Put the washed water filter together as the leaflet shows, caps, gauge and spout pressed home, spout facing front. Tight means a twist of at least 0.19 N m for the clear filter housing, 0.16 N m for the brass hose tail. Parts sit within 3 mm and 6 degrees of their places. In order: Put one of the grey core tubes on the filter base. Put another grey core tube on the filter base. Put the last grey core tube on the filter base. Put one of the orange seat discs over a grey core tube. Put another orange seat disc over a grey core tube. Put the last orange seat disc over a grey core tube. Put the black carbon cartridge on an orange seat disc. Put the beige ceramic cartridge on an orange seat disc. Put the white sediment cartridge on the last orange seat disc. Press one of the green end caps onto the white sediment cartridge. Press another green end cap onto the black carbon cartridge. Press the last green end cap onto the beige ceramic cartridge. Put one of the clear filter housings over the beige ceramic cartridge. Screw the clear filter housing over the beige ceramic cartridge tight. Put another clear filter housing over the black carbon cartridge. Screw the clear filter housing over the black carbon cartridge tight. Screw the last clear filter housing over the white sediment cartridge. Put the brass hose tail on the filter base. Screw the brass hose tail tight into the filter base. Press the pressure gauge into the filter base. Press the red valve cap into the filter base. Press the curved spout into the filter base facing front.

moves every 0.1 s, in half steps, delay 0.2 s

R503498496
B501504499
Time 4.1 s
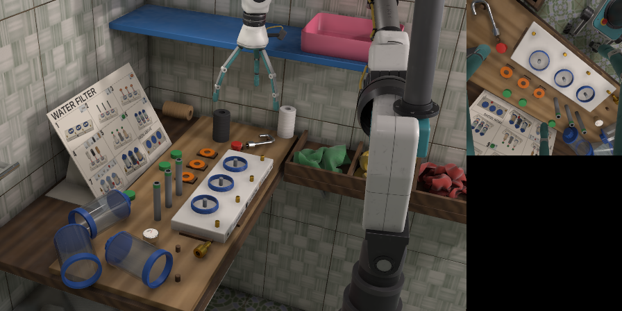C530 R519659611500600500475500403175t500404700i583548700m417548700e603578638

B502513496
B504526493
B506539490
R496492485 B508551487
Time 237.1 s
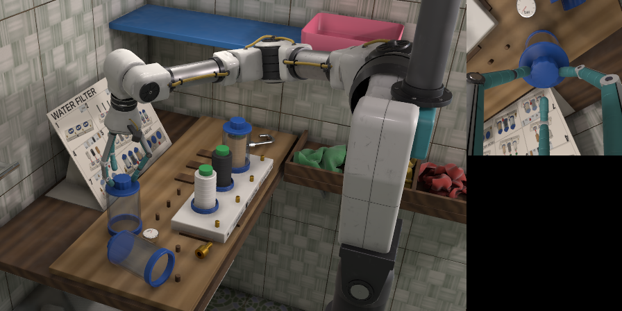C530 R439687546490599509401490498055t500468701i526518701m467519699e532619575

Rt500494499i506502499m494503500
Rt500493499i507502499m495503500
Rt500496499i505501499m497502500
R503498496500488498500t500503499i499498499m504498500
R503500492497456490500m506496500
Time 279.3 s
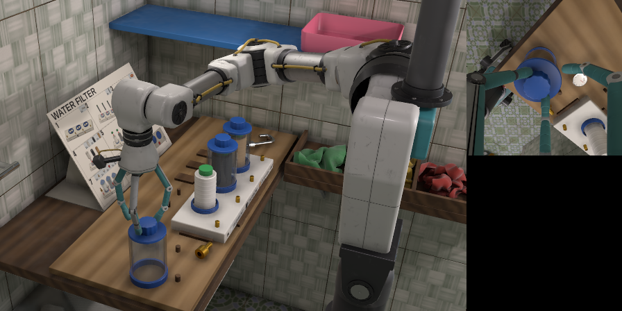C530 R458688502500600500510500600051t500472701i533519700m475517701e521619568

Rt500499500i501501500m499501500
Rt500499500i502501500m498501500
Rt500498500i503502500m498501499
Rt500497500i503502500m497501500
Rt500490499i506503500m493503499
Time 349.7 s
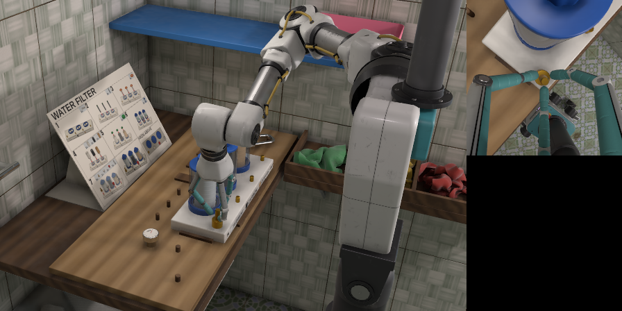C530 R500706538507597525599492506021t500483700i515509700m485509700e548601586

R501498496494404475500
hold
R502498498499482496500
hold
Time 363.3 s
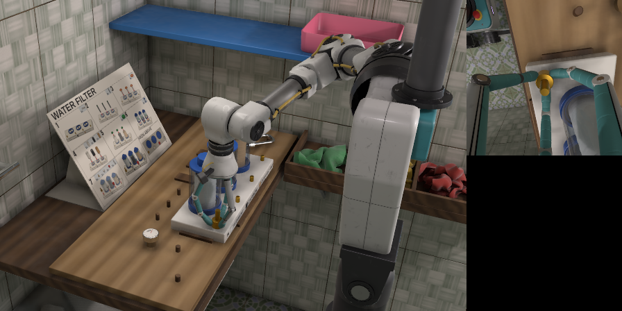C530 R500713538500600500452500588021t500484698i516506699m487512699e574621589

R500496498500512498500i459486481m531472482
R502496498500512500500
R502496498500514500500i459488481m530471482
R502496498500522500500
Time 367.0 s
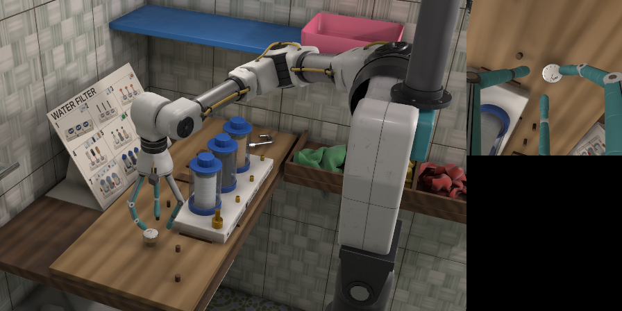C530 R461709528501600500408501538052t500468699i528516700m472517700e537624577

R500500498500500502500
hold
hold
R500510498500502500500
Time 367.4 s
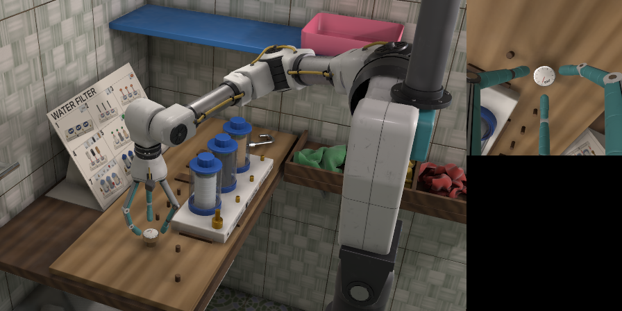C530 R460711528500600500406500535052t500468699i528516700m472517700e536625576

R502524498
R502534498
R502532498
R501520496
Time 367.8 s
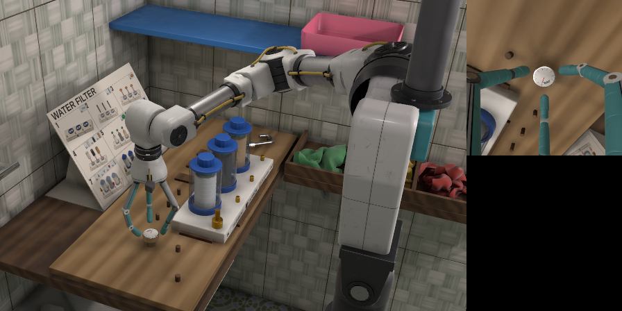C530 R460714528500600500407500536052t500468699i528516700m472517700e536626576

R501510496
hold
hold
hold
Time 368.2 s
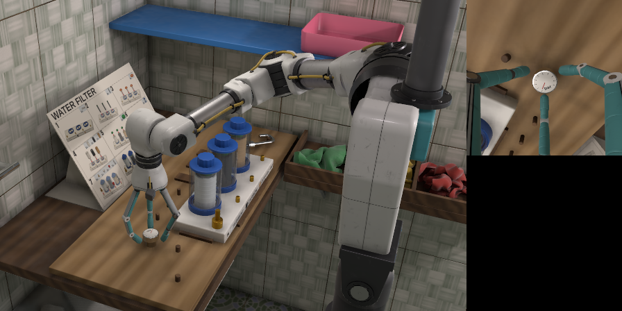C530 R460717528500600500407500536052t500468699i528516700m472517700e536628575

Rt500502500i497499500m503498500
Rt500505500i496498500m504497500
Ri496497500m504497500
Rt500505500i496497500m505497500
Rt500505500i496497500m505497500
Ri496498500m505497500
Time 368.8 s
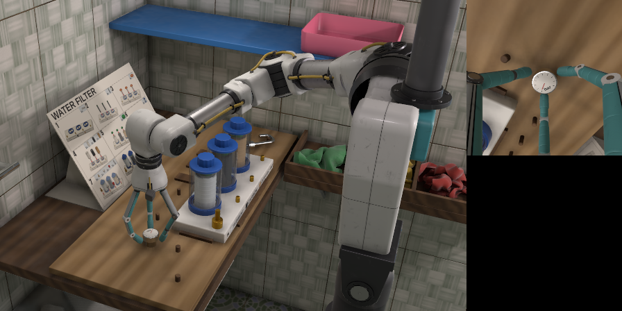C530 R459717528500600500407500536043t500472699i524514700m476514700e536628575

Rt500505500i495498500m500500499
Rt500505499i493496498m508496498
Rt500515495i480489493m521488492
Rt500519493i476485490m527484490
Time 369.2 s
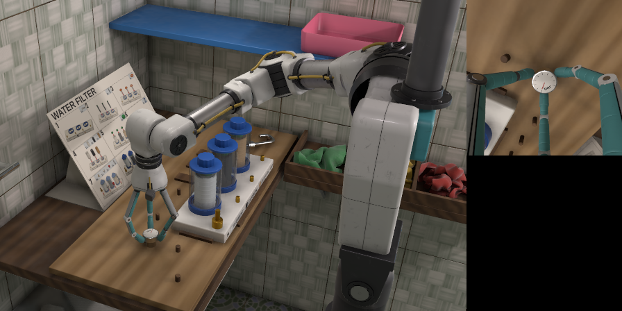C530 R460717528500600500407500536036t500476700i521512700m478513700e536628575

R502492498t500518494m526485490
R502470498
R502440500500498500500i476486491
R511404508500486500500
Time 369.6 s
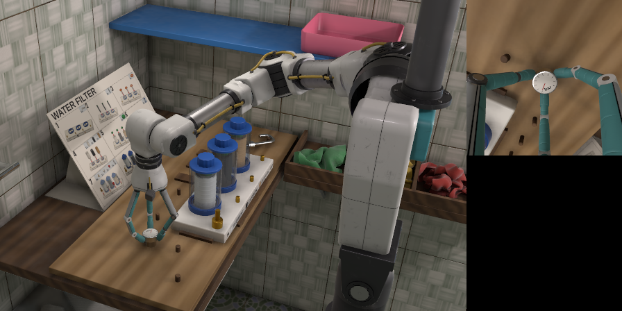C530 R460717528500600500407500536033t500478698i520512699m479512699e537627575

R524378518500474500500t500518494i474486489m527483489e525436534
R542366530500464500500t500521493i470484488m530481487e542426543
R555364540500460500500t500523492i467482486m533480485e558424545
R567372550500460498500t500525491i466481485m536479484
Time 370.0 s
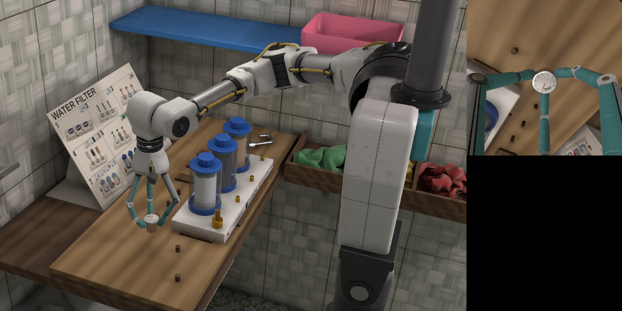C530 R462701530499600500404499528033t500478698i520512699m479512699e540618580

R574376559500460498500
R581388566500460498500
R589396572500458500500
R598412577500458498500
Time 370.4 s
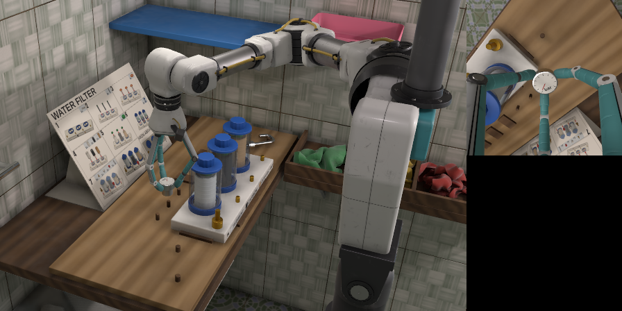C530 R473680539499600500400499504032t500479698i520512699m479512699e554607588

R606428580500458498500
R607458582500460498500
R608488580502462498500
R603530572502462498500
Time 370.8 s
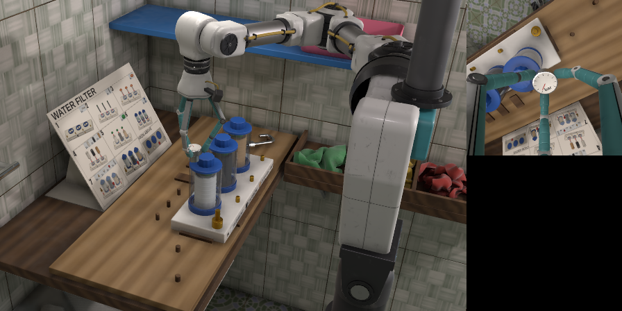C530 R489666553499600500402499479032t500479698i520512699m479512699e575600592

R592564560502462500500
R575600541500460498500
R559622527500460498500
R541634508500462498500
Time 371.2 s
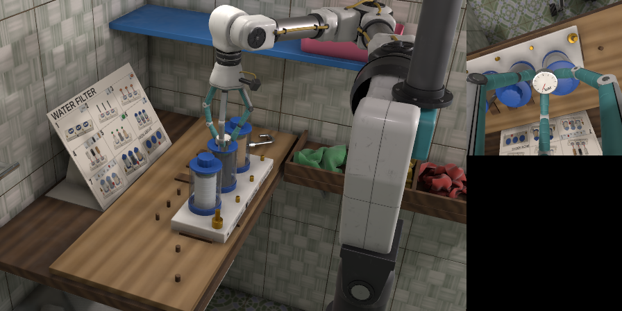C530 R506671566499600500409499458032t500479698i520512699m479512699e596600591

R527634496500468500500
R518610490502480500500
R510582489
R505548493
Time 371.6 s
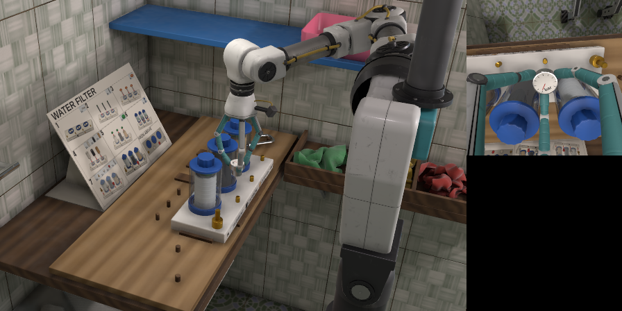C530 R513694568500600499420500440032t500479698i520512699m479512699e599603591

R503526494t500520493i470483487m532481486
R503510496500500502500t500522493i467482486m534480485
Rt500523492i466481485m536479484
hold
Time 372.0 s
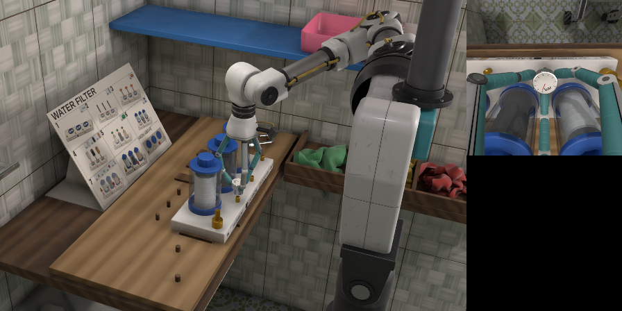C530 R514703567500600500422500438033t500479698i520512699m479512699e598605591

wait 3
R501496496
hold
hold
R501496496498500502500
R500498498495500503500
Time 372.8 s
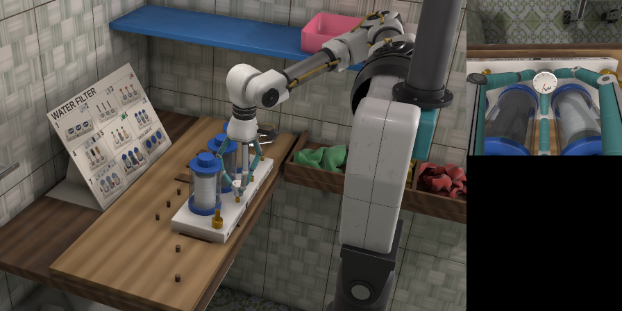C530 R514704567500600500422500438032t500479698i520512699m479512699e599605591

R500500500493500503500
R502506500
R500508498
R502510498i465482484
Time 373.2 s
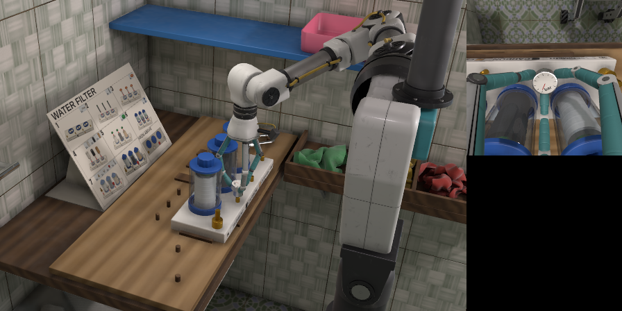C530 R514704567498600497422497438032t500479698i520512699m479512699e600604590

R501510496
R501510496
R501510496
R501512496m536481484
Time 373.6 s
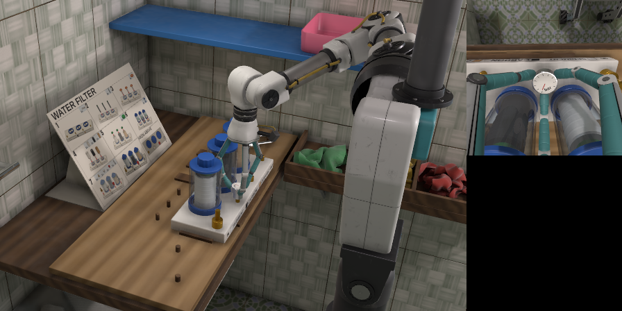C530 R514706567498600497422496438032t500479698i519512699m479512699e599605590

R501510496
R501510496
R501510496
R501510496
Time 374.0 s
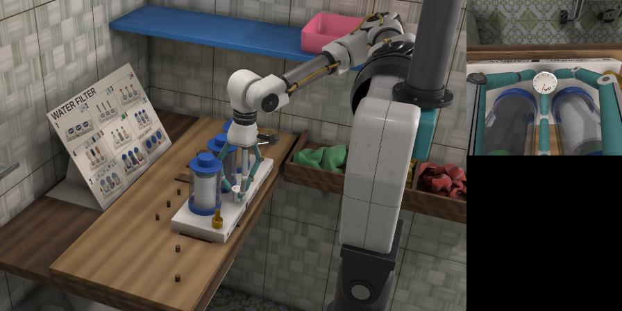C530 R514708567498600497422497438032t500479698i519512699m479512699e599606590

R501510496
R501512496
R501516496
R502520498
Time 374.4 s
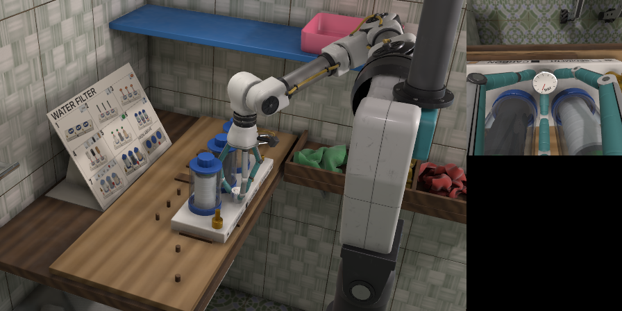C530 R514710567498600497422497438032t500479698i520512699m479512699e599606590

R502524498
R503526496t500525492i467481486m534480486e494500501
R503526496
R500498498
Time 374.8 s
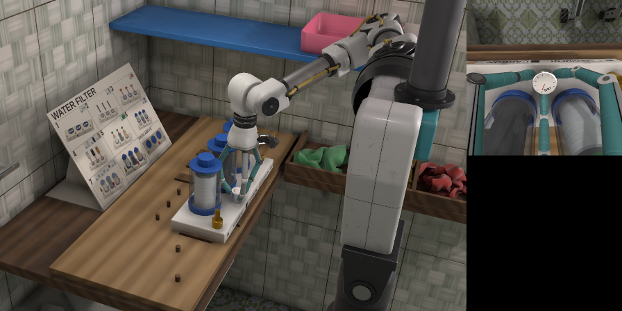C530 R514710567497600497422496438032t500478698i520511698m480511698e598606590

hold
hold
hold
hold
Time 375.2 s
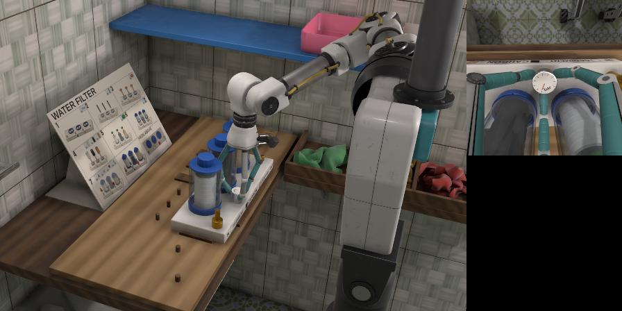C530 R514710567498600497422496438032t500478698i520511699m479511699e598606591

hold
R500498498
hold
hold
hold
R500496498
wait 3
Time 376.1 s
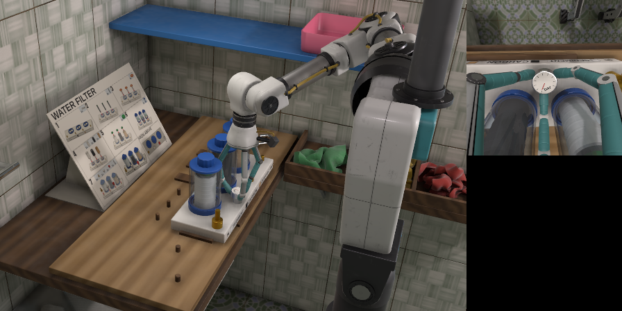C530 R514710567498600497422496438033t500478698i520511699m479511699e598605591

R501500496t500519494i474486490m526485490
R503502496t500507498i491495497m509495497
Rt500499500i501500500m499500500
Rt500499500i501501500m499501500
R503502496500498500500t500498500i501501500m499501500
R503498496t500498500i502501500m499501500
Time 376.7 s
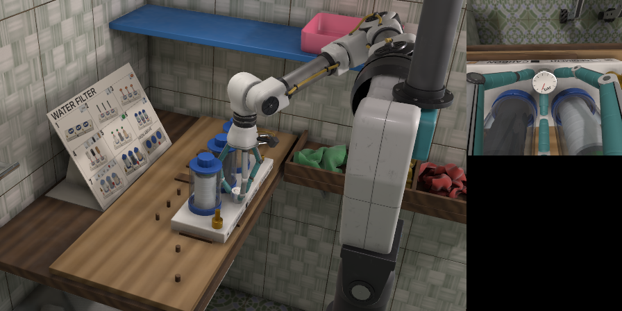C530 R514710567498600497422496438037t500476698i522512699m477512699e598605591

R501474496500496500500t500494500i506503500m495503500
R500442498502496498500t500493501i506504500m494504500
R500404500507492497500
R502376502511488496500m498501500
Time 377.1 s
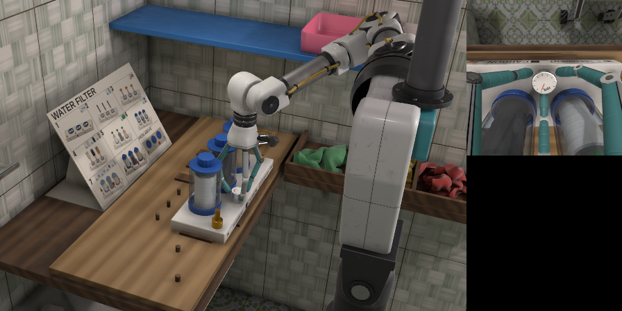C530 R514707567498600497423497437048t500470698i527515699m473515699e599605591

R503358508515484494500t500499501
R504352517515482492500
R504352529515482492500
R504356543514482490500
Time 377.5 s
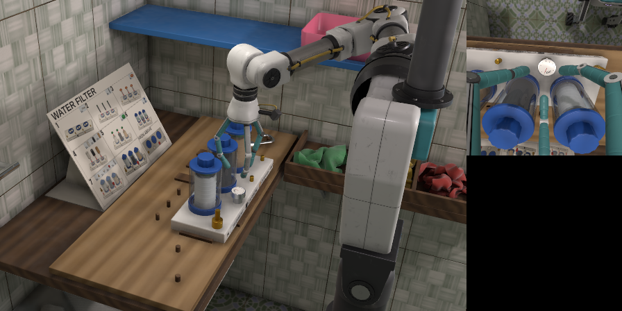C530 R514685569501600504428503430053t500467699i528516699m471516699e601600591

R505366561516482490500
R507380578514482490500
R508406598514482490500
R508436614514482490500
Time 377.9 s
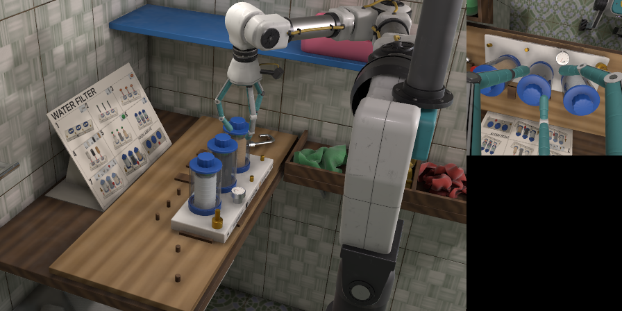C530 R515662579505599513437513424053t500467700i528516699m471516699e600597591

R506476626516484490500
R503510632516484490500
R501544630516482490500
R498568625516482490500
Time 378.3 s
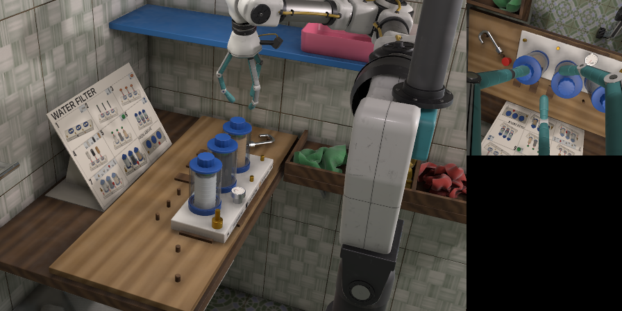C530 R516655600509597521445522419053t500467700i528516699m471516699e600597591

R497588615516482490500
R495600606516482488500e479516505
R496610598516482488500
R495614592516482488500
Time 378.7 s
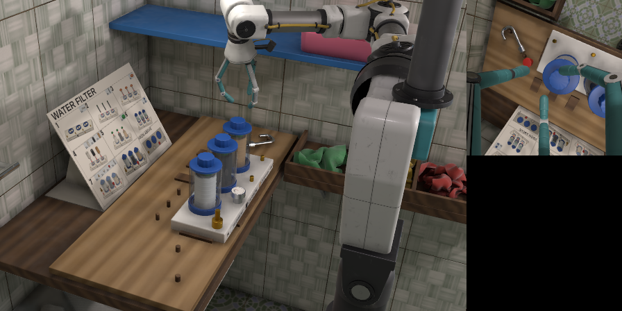C530 R516668622512595529456531416053t500467700i528516699m471516699e598599591

R494620584514484490500
R497624578511486492500
R497624574
R500620569506494499500
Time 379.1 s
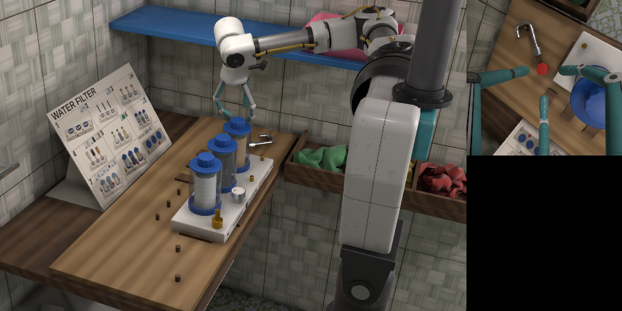C530 R515688638516592537466540415053t500467700i528516699m471516699e591604592

R502602555
R504578539
R501544520
hold
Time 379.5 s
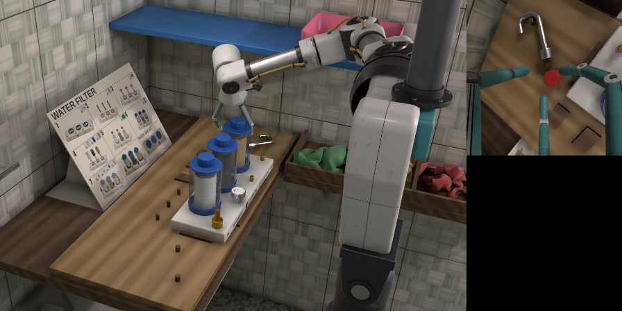C530 R515707649516591539469542415053t500467700i528516699m471516699e585610591

hold
R503498496
hold
hold
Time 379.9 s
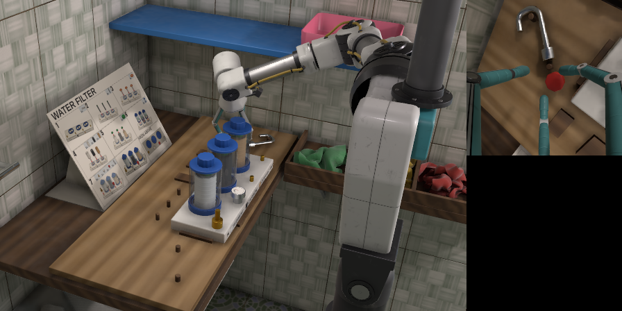C530 R515710650516591539469542415053t500467700i528516699m471516699e585611591

hold
R500510498500502502500
R500524500500504502500
R498534500
R498532498
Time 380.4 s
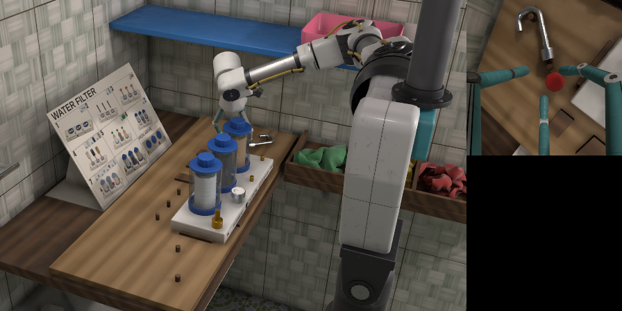C530 R515711650515591539468542415053t500467700i528516699m471516699e584612591

R500522498
hold
hold
hold
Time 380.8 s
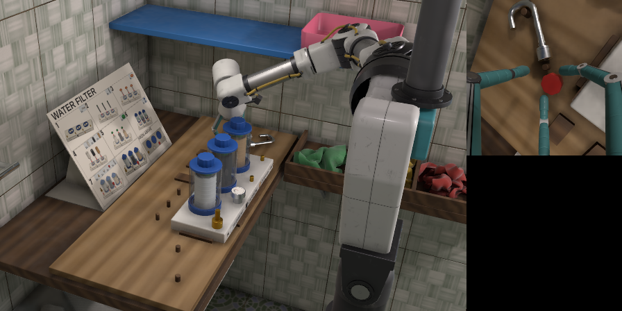C530 R514716651516591539467542415053t500467700i528516699m471516699e582614591

hold
Ri490494501m510495501
hold
Ri490494500m510494500
Ri490495499m512494499
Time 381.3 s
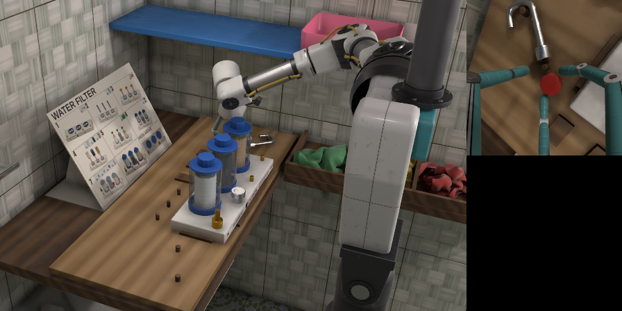C530 R514717651516591539467542415046t500467700i523514700m476514700e582614591

Ri486494498m513494498
Ri484496497
Ri480497495
Ri478499494
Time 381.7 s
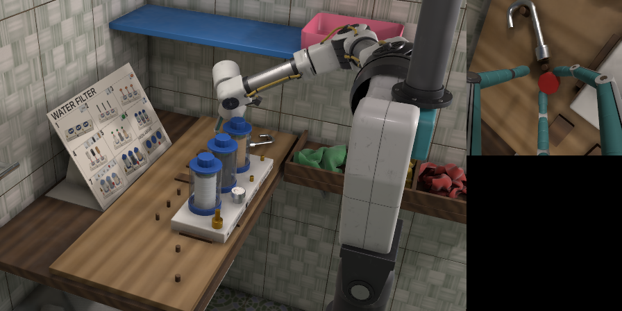C530 R514717651516591539467542415040t500467700i521509701m478509701e582614591

Ri478501494
hold
hold
R501470496e502486502
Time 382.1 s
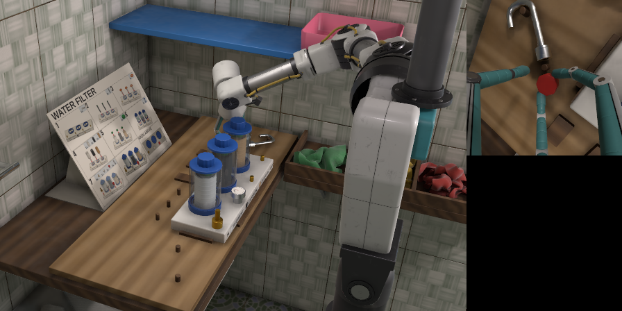C530 R514717651516591539467542415040t500467700i517512701m474507702e582614591

R497444493
R486414484
R474402470
R459390460
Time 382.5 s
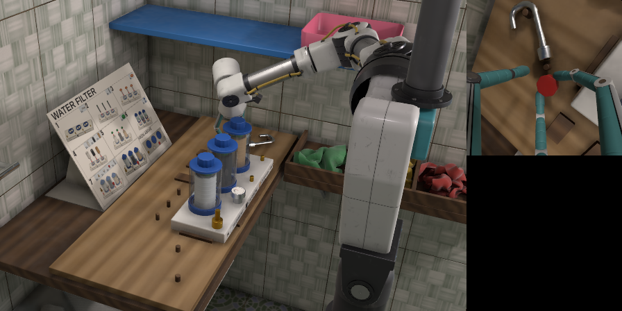C530 R514711650515591539467542416041t500467700i516514701m474506702e584611591

R452382453
R453380445500492500500
R459382435500484500500
R466388426500472498500
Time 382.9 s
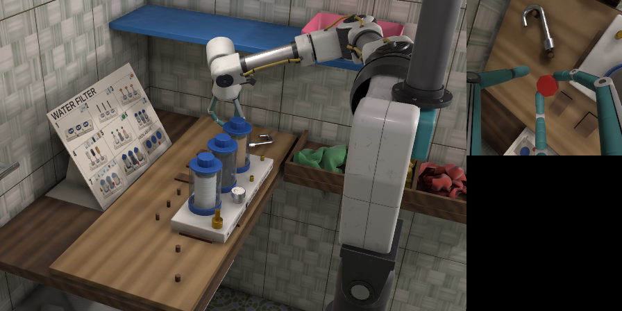C530 R507693644515591539467542415041t500467700i516514701m474506702e583607592

R474392417500462498500
R482402413500456498500
R493414412500452498500
R502440428500452498500
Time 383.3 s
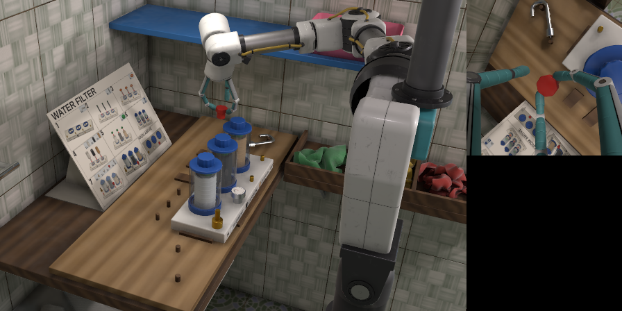C530 R501675632509591542482542411041t500467700i516514701m474506702e587603592

R508462447500452498500
R512480461500452498500
R515488468500452498500
R517492468500452498500
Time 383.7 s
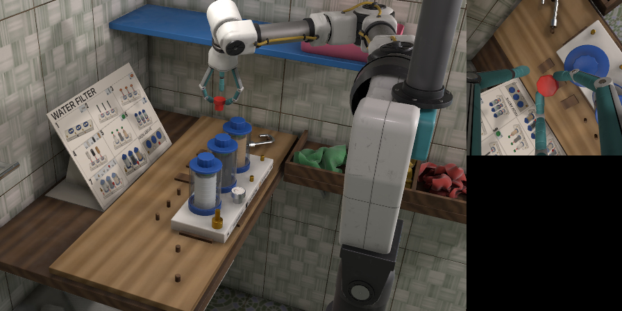C530 R500665621497590543508543410041t500467700i516514701m474506702e595600592

R519492468500452500500
R521494467500452500500
R521494467500452500500
R523496467502452498500
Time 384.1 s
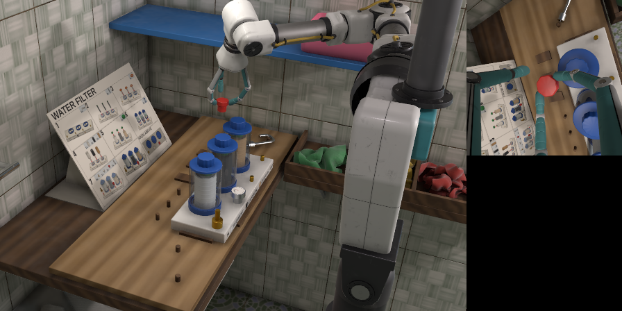C530 R502664616486590541534543416041t500467700i516514701m474506702e605598590

R521496467502452500500
R523496467502452500500
R523496469500452500500e562488477
R522498471500450498500e558492476
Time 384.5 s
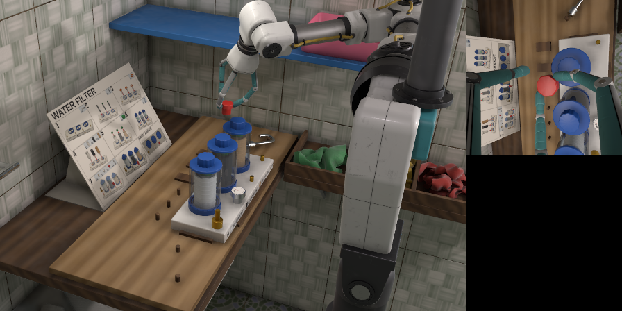C530 R505664610475590536556544430041t500467700i516514701m474506702e616595586

R520500471500450498500
R520504473500452500500
R524508473500452500500
R533520470502452500500
